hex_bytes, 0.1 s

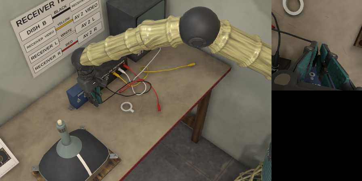R -208 1058 837, 8 99 -7, -68 1 -73, 10. Base. Camera 1119, -2 77 64, 100 3 0

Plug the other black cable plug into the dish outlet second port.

800800800800800800FFF800800800
